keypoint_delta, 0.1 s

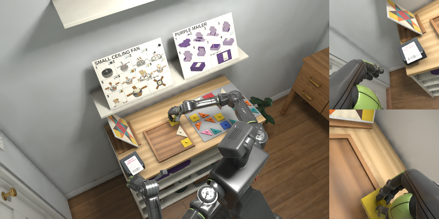R -16 1512 1086, 1 100 -1, -84 1 54, 6, tips 15 37 124, 24 57 126, 6 59 126, -10 42 59, -22 41 53. L -181 1277 507, 1 100 0, 72 -1 -70, 96, tips 15 12 123, 21 -106 124, 4 -106 125, -13 -107 122, -28 -104 102. Base. Camera 2400, -4 79 62, 100 5 0

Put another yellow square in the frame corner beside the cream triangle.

R498502499493500503503500496t501506498i500497499m500497499r500500500l500500500 L501500500499500500499499500 B500500500
